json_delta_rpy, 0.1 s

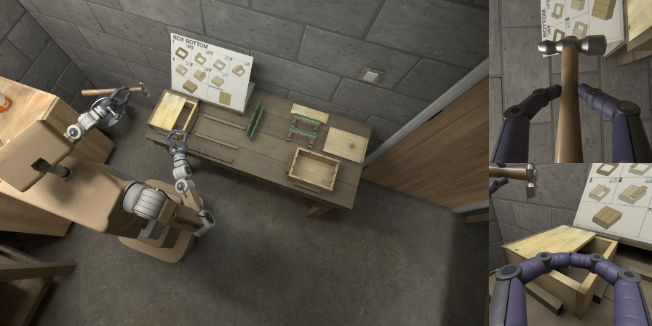R 424 -115 110, 84 55 -4, 55 -84 0, 0, tips 0 -7 130, 0 6 131. L 500 149 210, 91 -43 0, 0 0 -100, 15, tips 0 15 145, 0 -17 146. Base. Camera -14 -662 1385, 29 12 -95, 35 -94 -1

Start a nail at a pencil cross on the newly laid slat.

{"right": {"position": {"x": 2.6, "y": 21.6, "z": -0.5}, "rotation": {"roll": 0.3, "pitch": -0.6, "yaw": 0.6}}, "left": {"position": {"x": 0.0, "y": 0.4, "z": -0.1}, "grip": 0.01}}
